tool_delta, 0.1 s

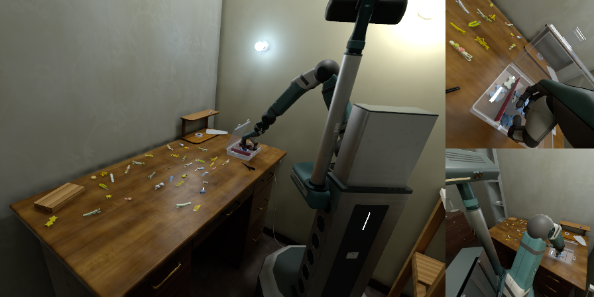R 198 564 1270, 13 99 -1, -79 11 61, 8, tips 17 29 106, 21 64 115, 5 41 92. Base. Camera 1342, 3 41 91, 100 -8 0

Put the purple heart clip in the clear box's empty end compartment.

R500500500500500500502t501499500i500504501m500500501
